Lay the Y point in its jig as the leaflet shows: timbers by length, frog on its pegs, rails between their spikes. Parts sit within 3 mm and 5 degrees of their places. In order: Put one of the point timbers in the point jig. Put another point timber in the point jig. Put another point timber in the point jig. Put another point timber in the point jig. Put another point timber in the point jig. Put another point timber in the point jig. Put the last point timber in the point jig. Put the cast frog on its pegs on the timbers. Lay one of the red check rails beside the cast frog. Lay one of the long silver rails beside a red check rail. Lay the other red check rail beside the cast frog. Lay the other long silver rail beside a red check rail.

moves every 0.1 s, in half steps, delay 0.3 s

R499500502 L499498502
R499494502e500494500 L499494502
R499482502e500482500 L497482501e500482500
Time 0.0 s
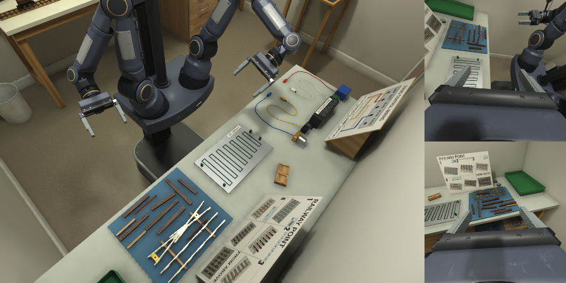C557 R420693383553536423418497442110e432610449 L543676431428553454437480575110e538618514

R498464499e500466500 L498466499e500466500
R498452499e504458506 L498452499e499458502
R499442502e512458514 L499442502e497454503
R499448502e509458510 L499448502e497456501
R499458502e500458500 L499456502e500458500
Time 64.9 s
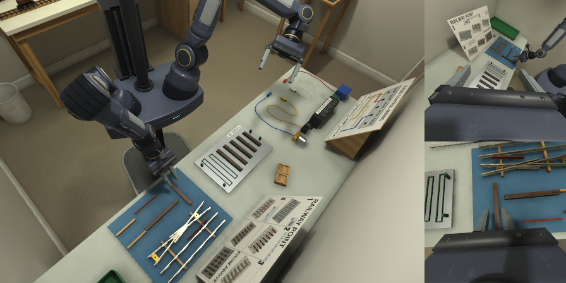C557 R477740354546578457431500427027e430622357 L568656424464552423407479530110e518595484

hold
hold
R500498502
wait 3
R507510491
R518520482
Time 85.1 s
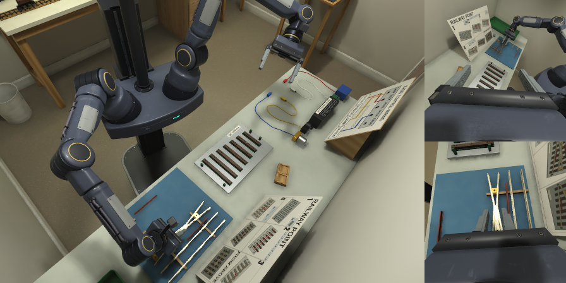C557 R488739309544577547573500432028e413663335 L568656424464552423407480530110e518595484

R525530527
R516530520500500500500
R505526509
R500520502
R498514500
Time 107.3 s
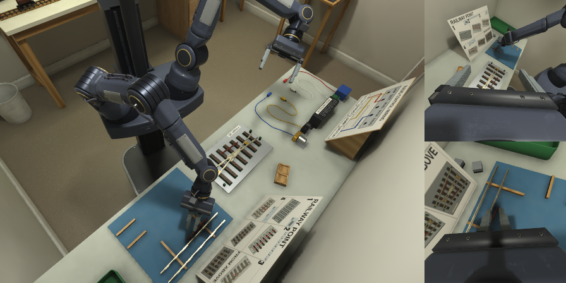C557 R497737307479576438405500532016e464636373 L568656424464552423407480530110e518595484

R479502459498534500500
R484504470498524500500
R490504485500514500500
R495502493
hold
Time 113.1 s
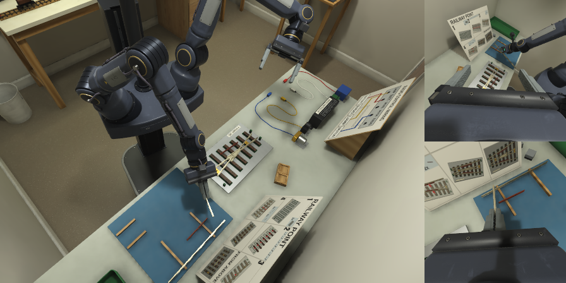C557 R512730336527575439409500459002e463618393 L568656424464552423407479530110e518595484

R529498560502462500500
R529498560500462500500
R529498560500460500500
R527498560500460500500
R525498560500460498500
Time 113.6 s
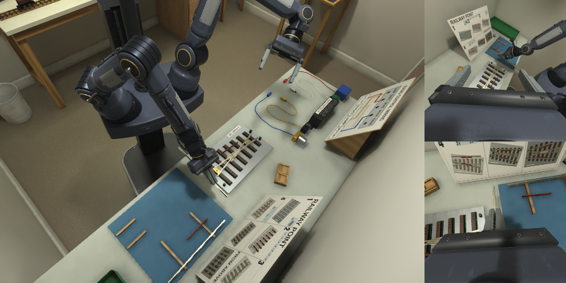C557 R520730352547575453430500429002e458616389 L568656424464552423407479530110e518595484

R526498562500460498500
R527498560500462500500
R527498560500462500500e500510486
R525498560502460500500e498512482
R525498560502460500500e499516478
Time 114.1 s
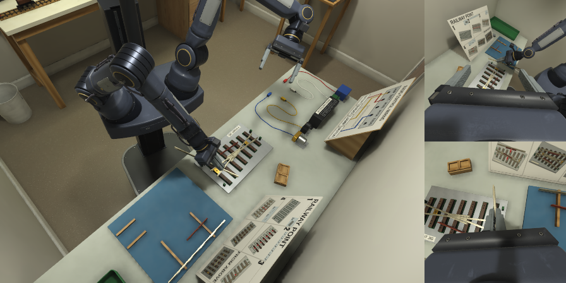C557 R527730368561575473460500408002e455617381 L568656424464552423407479530110e518595484

R524498562500460500500
R524498562500462498500
R524498562500462498500
R527498560500460500500
R525498560500460500500
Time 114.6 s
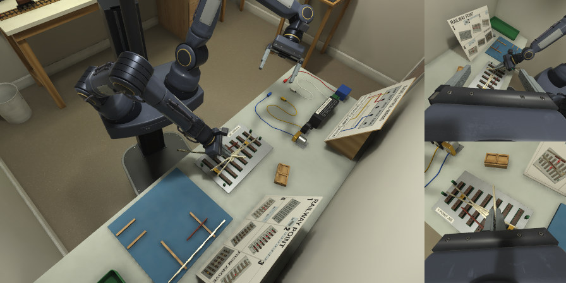C557 R535730385566575497496500400002e455620377 L568656424464552423407479530110e518595484

R524498562502462500500
R524504562502462500500
R524518562500460500500
R523534557500462498500
R521548555500464498500
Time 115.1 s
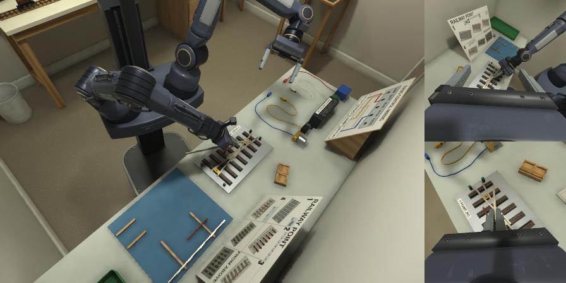C557 R543730401563575520531500405002e457627372 L568656424464552423407479530110e518595484

R517552544500472500500
R508540529500482500500
R502524514500492500500
R499508504
hold
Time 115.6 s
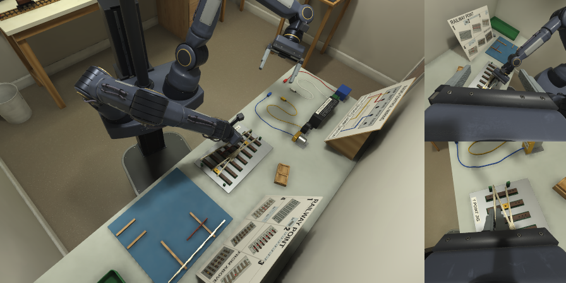C557 R549740415553575540560500420002e465643369 L568656424464552423407479530110e518595484

R498498500500500500500
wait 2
R498500500
R498506502
R498512502
R498514500
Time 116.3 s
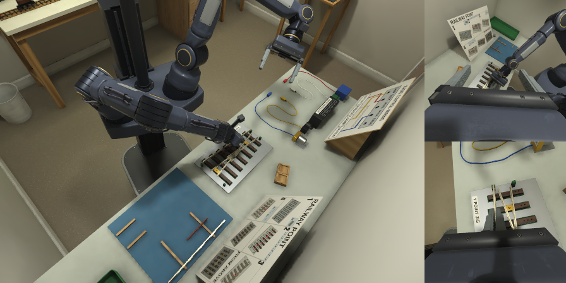C557 R550744417551575542564500423002e467647368 L568656424464552423407479530110e518595484

R498512500
R498510500
R498506500
R496504499
hold
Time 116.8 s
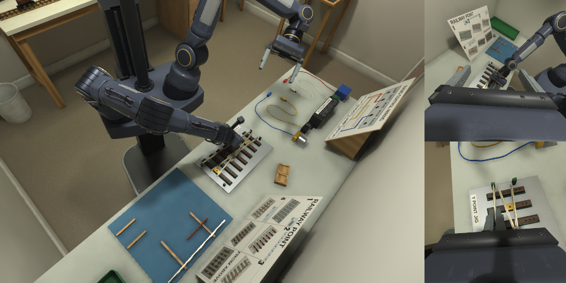C557 R550747417551575542563500423002e468650368 L568656424464552423407479530110e518595484

hold
hold
R498498500500498500513
hold
hold
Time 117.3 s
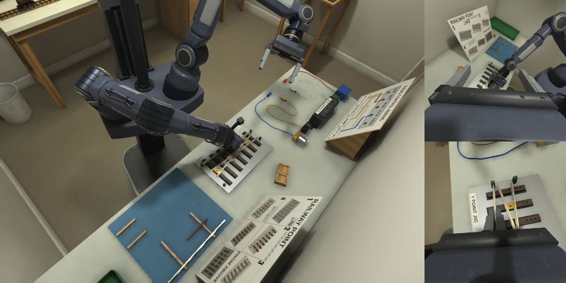C557 R550748417551575542564500423002e468651368 L568656424464552423407479530110e518595484

hold
hold
hold
hold
R496490499
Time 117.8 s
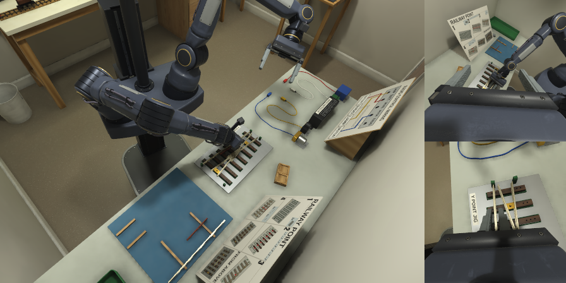C557 R550748417551575543564500423015e468651368 L568656424464552423407479530110e518595484

R493478495
R483460472
R471450446498498500503
R461462423e442478450
R455478410500498502500e437498442
R452490403500496502500
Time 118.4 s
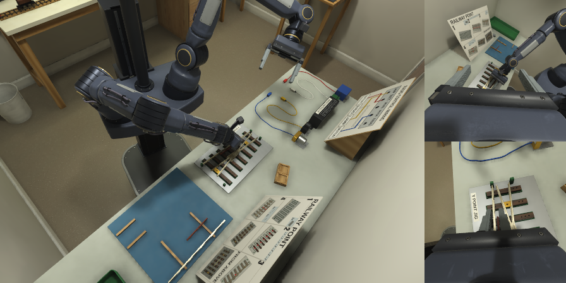C557 R548742413551575542564500423015e465647366 L568656424463552423407479530110e518595484

R452496405
R454500405498496502500
R452498403
R452498405500496502500
R450500401
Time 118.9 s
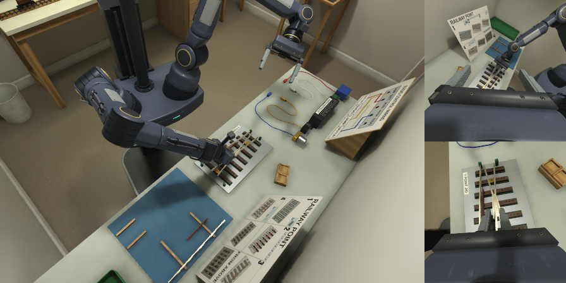C557 R536738388549576543566500425018e448645353 L568656424464552423407479530110e518595484

R452500401498498502500e445516471
R452498403498498502500
R452498403498496502500
R452500401
R452500403500496500500
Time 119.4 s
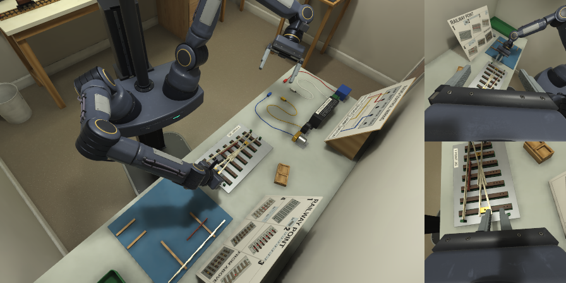C557 R524738362547577543568500427018e433648343 L568656424464552423407480530110e518595484

R453498407500496502500
R452498403498498502500
R454500403498498502500
R452500405498496502500e491540489
R452500403
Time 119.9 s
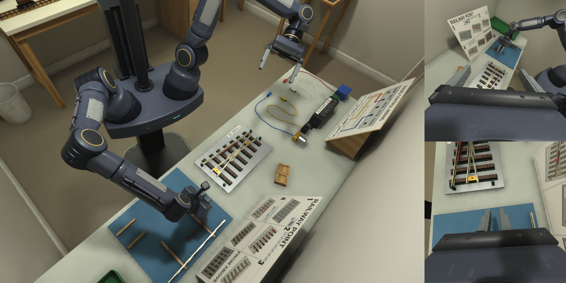C557 R511738336544578544571500429018e423653339 L568656424464552423407479530110e518595484

R454500405498498500500
R459502414498498502500
R469504440
R482504463
R492502485
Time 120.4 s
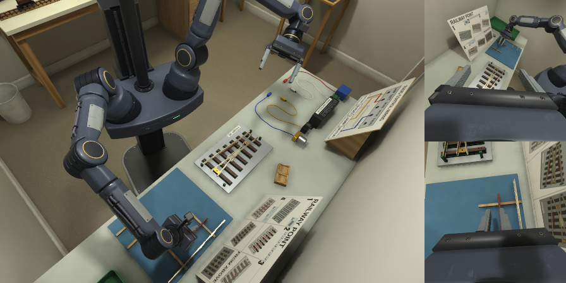C557 R499738310542579544572500431018e422663337 L568656424464552423407480530110e518595484

hold
R498498502500498500500
hold
hold
hold
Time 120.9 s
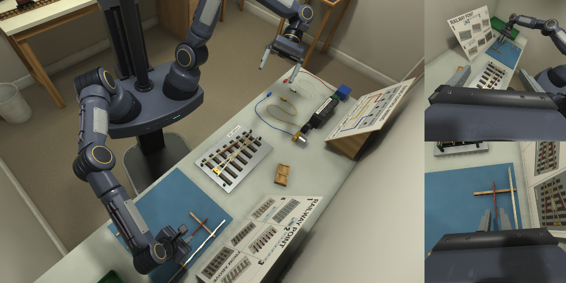C557 R495739303542580544573500431018e425670337 L568656424464552423407480530110e518595484

hold
R500498502
hold
R499500504
hold
R498498502
hold
R503504506
R512514516
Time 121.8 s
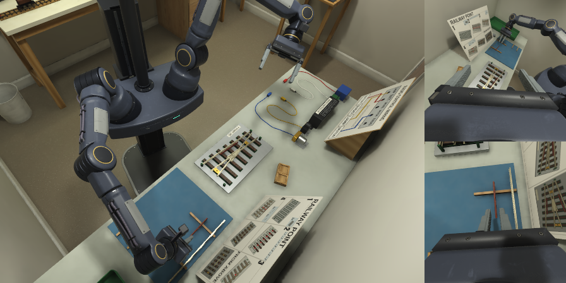C557 R495739303541580544573500432018e426670337 L568656424464552423407480530110e518595484

R519522527
R524528531
R521530527
R512528516
R501524506
R498518502
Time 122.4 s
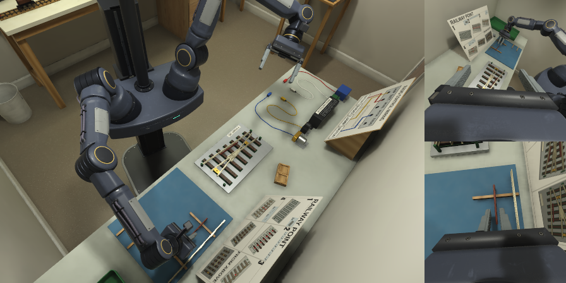C557 R499744307541580544573500432018e427671337 L568656424464552423407480530110e518595484

R498510500
hold
hold
R498498502500500500481
hold
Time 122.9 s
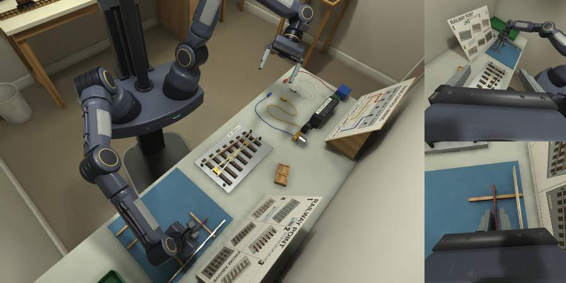C557 R501750309541580544573500432018e428674338 L568656424464552423407480530110e518595484

hold
hold
hold
hold
hold
hold
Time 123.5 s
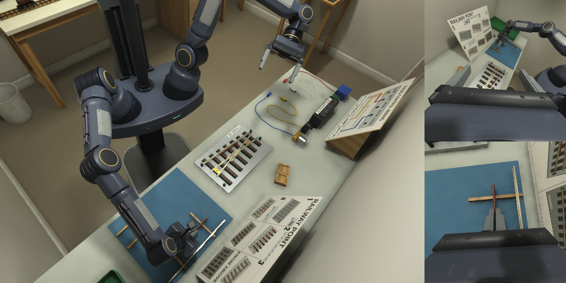C557 R501750309541580544573500432003e429674338 L568656424464552423407480530110e518595484

R499488504
R503476510
R516456532498500500500
R531442556498498502500
R544446578496496501500
R553466589498496502500e515452512
R557486594498496504500e527472513
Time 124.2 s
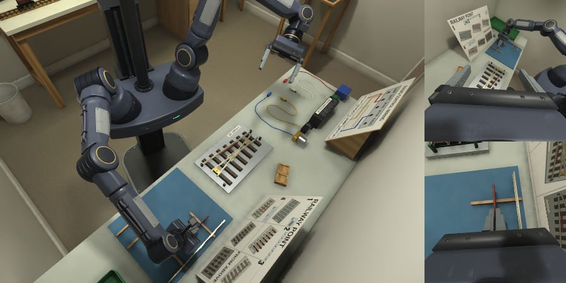C557 R503746312541580544573500432002e427669337 L568656424464552423407480530110e518595484

R558494598498496504500
R558498600498496502500
R556498598496496501500
R556498596496496501500
R556498596496496503500
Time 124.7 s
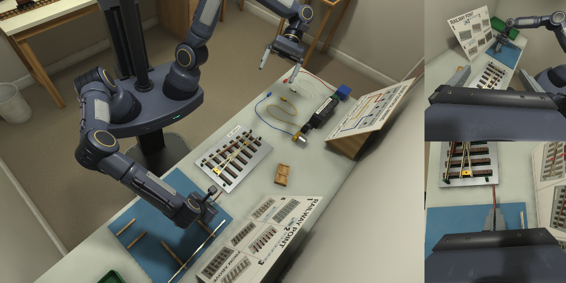C557 R517738335537582543576500434002e432656341 L568656424464552423407479530110e518595484

R556500598498494504500
R556498598498494502500
R554500596496496501500e557496542
R554504596496496501500e559504544
R553516589498496502500
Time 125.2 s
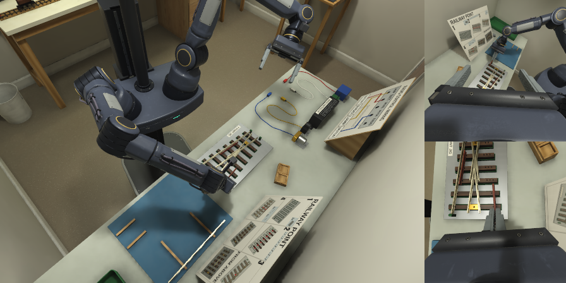C557 R533738362533585542578500438002e446650349 L568656424464552423407480530110e518595484

R545530576498496502500
R526530546
R511520522
R501508506
R498502502
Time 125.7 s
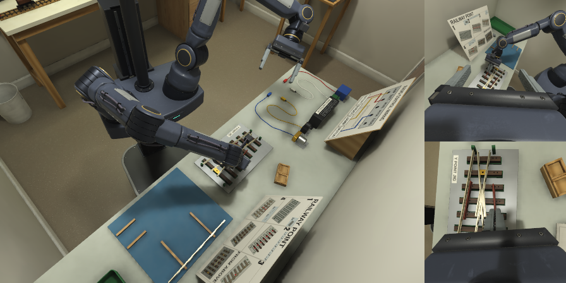C557 R548742385529587541581500441002e462652361 L568656424464552423407479530110e518595484

hold
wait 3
R496496499
hold
hold
R498498500
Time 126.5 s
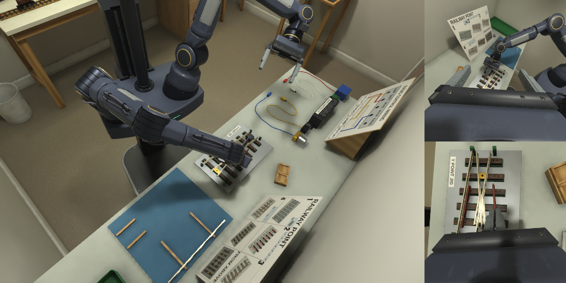C557 R550745388529587540581500441002e465654363 L568656424464552423407479530110e518595484

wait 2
R498502502
R500506502
R500512502
R498514500
R498512500
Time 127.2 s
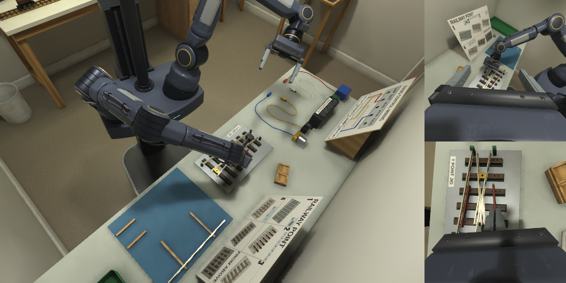C557 R550745388529587541581500441002e465654363 L568656424464552423407479530110e518595484

R498506500
R498502500
hold
hold
R498500500498500500514
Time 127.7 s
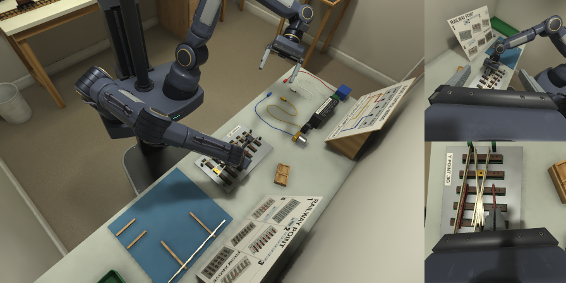C557 R550748388529587541581500441002e465657363 L568656424464552423407479530110e518595484

hold
hold
hold
hold
hold
R496492501
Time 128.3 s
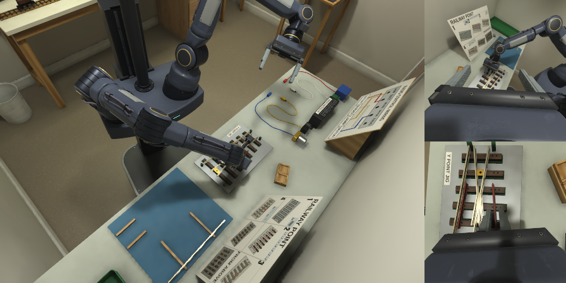C557 R550749388529587540581500441016e466657363 L568656424464552423407479530110e518595484

R494482499
R488468482
R478450455501502496500
R467448427499504494500
R457462410499504492500
R454480403499502492500e436500450
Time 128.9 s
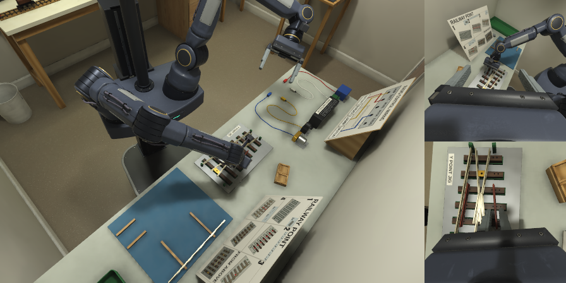C557 R549745387529587540581500441016e464654363 L568656424464552423407479530110e518595484

R452492399499502490500
R452498399499504490500
R452498399499504490500
R452498399497504492500
R453498397497504490500
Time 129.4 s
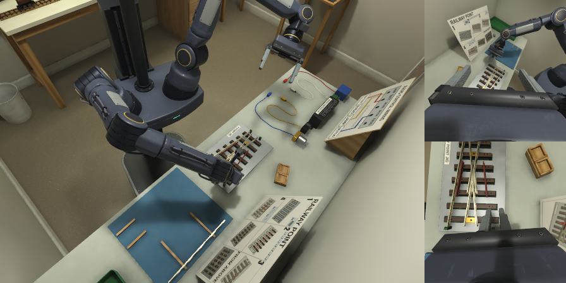C557 R539737363537585538579493439016e448650351 L568656424463552423407479530110e518595484

R454498399499502490500
R453498397499502490500
R452500399499504492500
R452500399499504490500e466544482
R454498401497502490500e476546485
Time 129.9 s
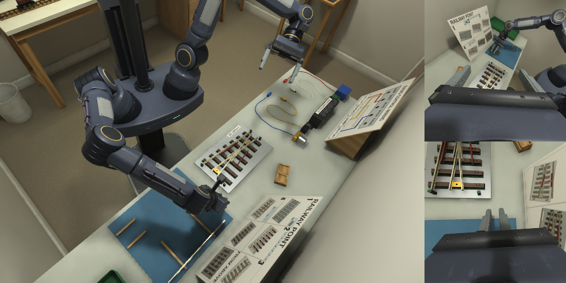C557 R526737335546581536576485437016e434655342 L568656424464552423407479530110e518595484

R454500401497502490500e487550490
R462502421499502492500
R475506446
R487502472498502498500
hold
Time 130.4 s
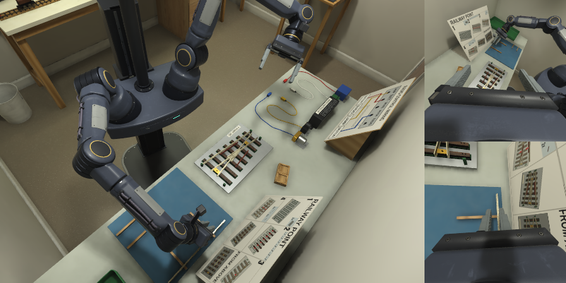C557 R514737308554577533573477435016e426666337 L568656424464552423407480530110e518595484

R496498499
hold
hold
hold
hold
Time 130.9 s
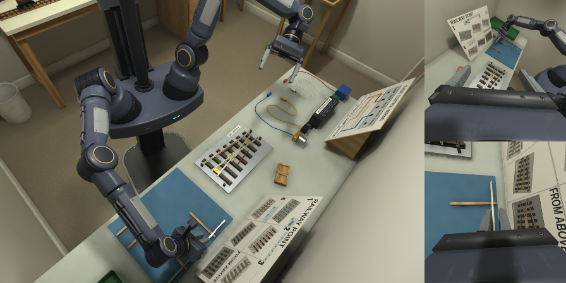C557 R510738300556576532571475434016e427671337 L568656424464552423407480530110e518595484

R500500502
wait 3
R509508511
R520518521
R528526530
R530530530
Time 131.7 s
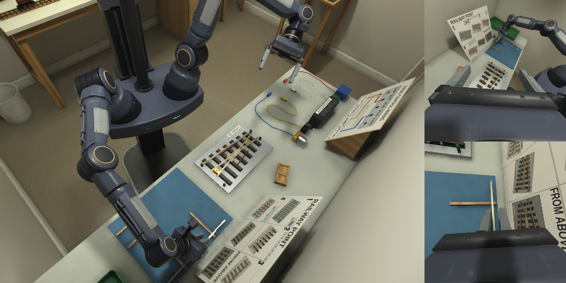C557 R511738300556576532571475434016e427671337 L568656424464552423407480530110e518595484

R520530521
R507526509
R498520502
R498514502
hold
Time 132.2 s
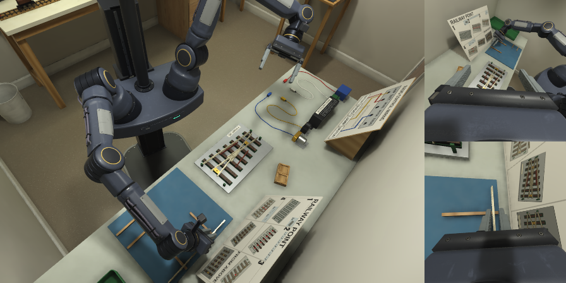C557 R518746306556576532571476434016e431674338 L568656424464552423407479530110e518595484

hold
R498498502500500500484
hold
hold
hold
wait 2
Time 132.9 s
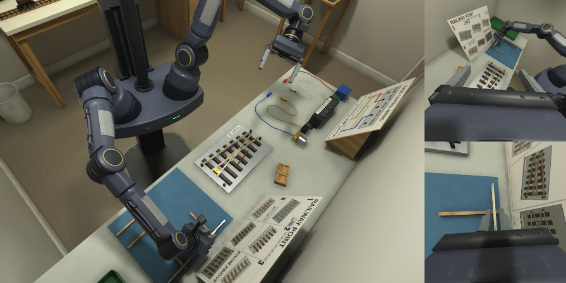C557 R518749306556576532571476434016e432676339 L568656424464552423407480530110e518595484

hold
hold
R498492502
R501480508
R511458528502498502500
R522444551503496504500
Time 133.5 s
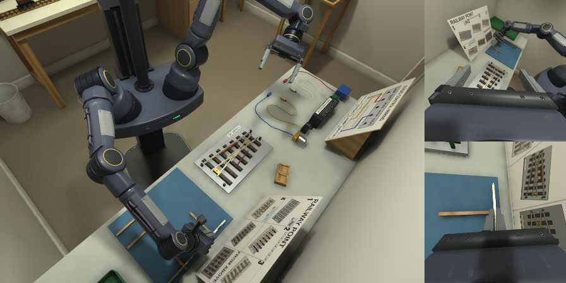C557 R518749307556576532571476434002e432676339 L568656424464552423407480530110e518595484

R533448573505496507500
R539462588507496509500
R540482594507494509500e528474514
R544492598507494509500e532484516
R544496596507494509500
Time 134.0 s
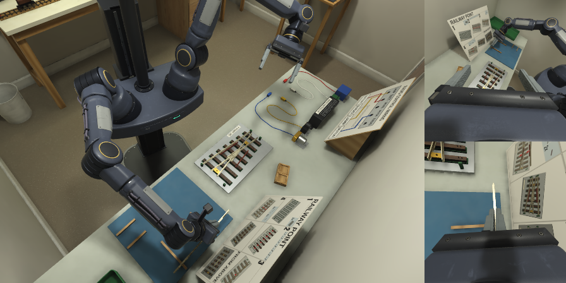C557 R522739316553577535573479435002e432666339 L568656424464552423407480530110e518595484

R544496596509494509500
R544498598509494509500
R542498596507494509500
R542498596507496507500
R542498596505496507500
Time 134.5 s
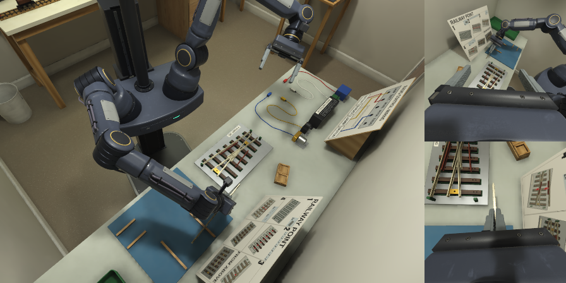C557 R535737342544579543578491438002e442660344 L568656424464552423407480530110e518595484

R542498596
R542498596e540496531
R542498594e540498533
R542498596e546500538
R542500594500500500500
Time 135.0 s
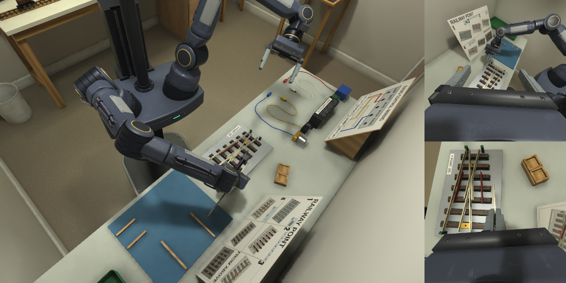C557 R547737368537579549581499441002e455658353 L568656424464552423407479530110e518595484

R542504594
R538518585
R531530573
R519528545
R506518517
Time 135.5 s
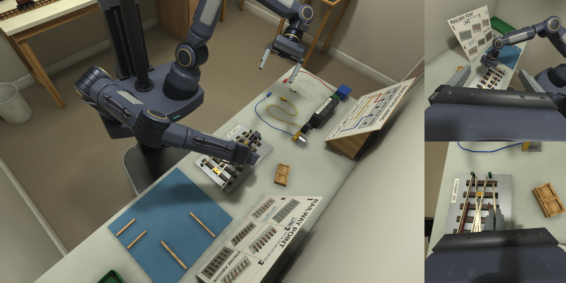C557 R559737393536579549581500441002e466658363 L568656424464552423407480530110e518595484

hold
R498500500
hold
hold
R496498499
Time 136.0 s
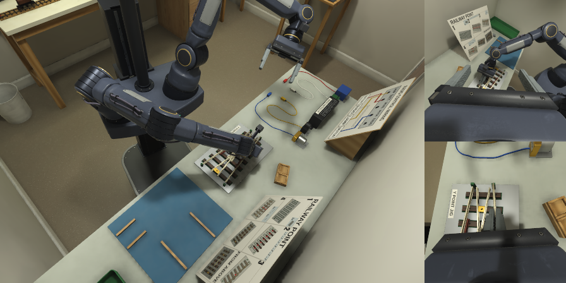C557 R564744403537579549581499441002e472662370 L568656424464552423407479530110e518595484

hold
R496500499
R498502502
R498508502
R498514500
